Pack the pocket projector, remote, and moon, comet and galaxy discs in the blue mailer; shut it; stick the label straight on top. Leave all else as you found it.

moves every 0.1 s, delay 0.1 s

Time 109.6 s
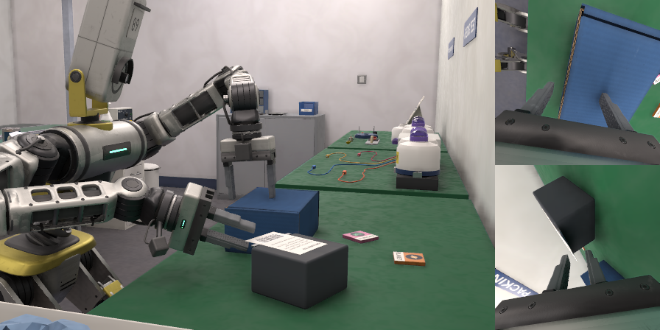C509 R504565476595531501470591527028e389547440 L504561539509600498595491471080e493500612

R513496494
R508492496
R503491499
R500495499
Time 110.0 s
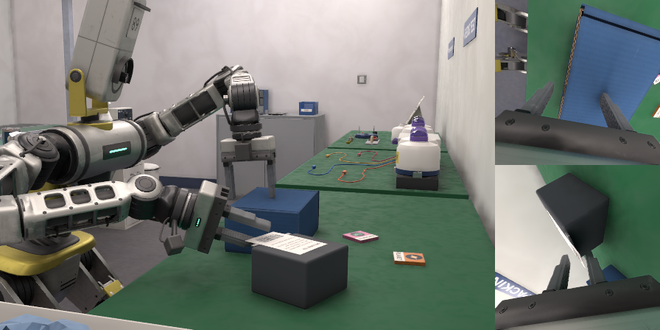C509 R510563474595531501470591527028e393550441 L504561539509600498595491471080e493500612

R500498499
hold
hold
R500500500500500500472
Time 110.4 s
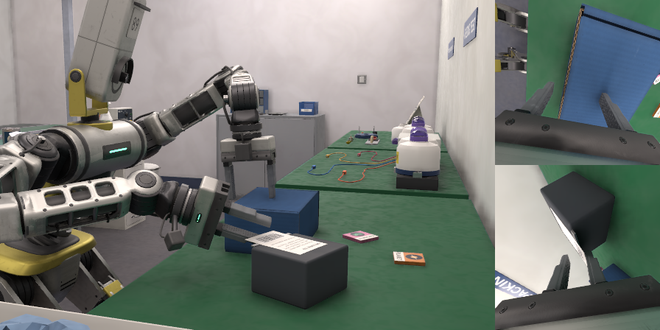C509 R510562473595531501470591527028e393550441 L504561539509600498595491471080e493500612

hold
hold
hold
hold
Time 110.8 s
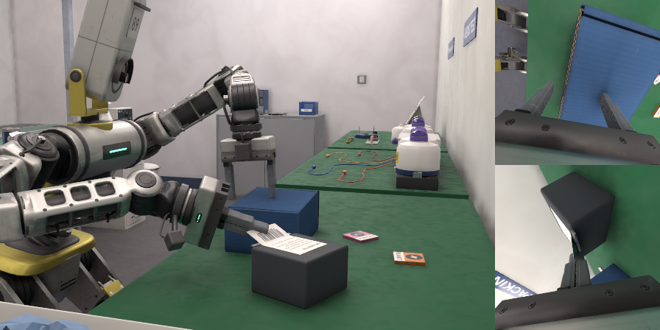C509 R510562473595531501470591527000e393550441 L504561539509600498595491471080e493500612

hold
R501494500e502505501 L500495500
R502487499e503505501 L502488501500500501460
R503478498 L510481505498500502460
R504470497 L520478511495500503462
